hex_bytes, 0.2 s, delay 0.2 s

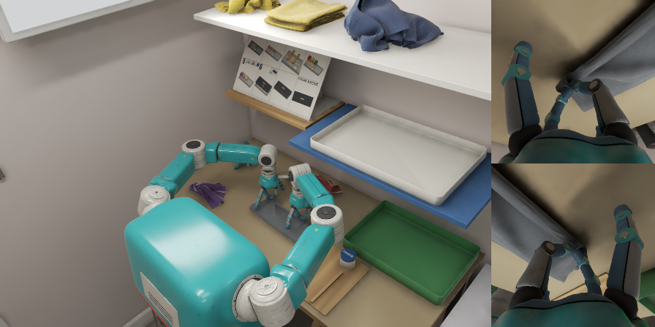R 121 1117 1143, 0 100 -1, 68 0 -73, 0, tips 0 -6 121, 76 0 122, 0 5 120, -75 0 122. L 9 1114 1266, 0 100 0, 68 0 -73, 0, tips 0 3 121, 75 0 122, 0 -8 120, -84 0 118. Base. Camera 1153, -5 59 80, 100 8 0

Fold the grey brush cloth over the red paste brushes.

80C8248008008008009408006ED81F8568007C88009508397A08007BF8117DF80680080080090680092F82086C8007BC8006C48367A88007BD800800800
